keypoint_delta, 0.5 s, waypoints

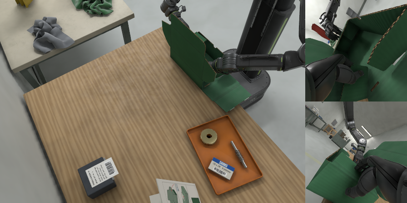R 119 1008 937, 24 84 -48, 39 -54 -75, 56, tips 12 6 104, 17 73 105, 3 75 105, -10 73 102, -23 71 92. L 190 1049 728, -26 95 -19, 52 -2 -85, 0, tips 25 -40 102, 17 -45 105, 4 -37 100, -10 -35 100, -23 -47 91. Base. Camera 1872, -5 87 49, 100 6 0

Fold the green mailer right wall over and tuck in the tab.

R511505462463506572472561577t500508500i500498500m501498500r500490500l500492500 L500500500499501501499500501t494471480i499523487m500504498r500500500l500500500 B500500500
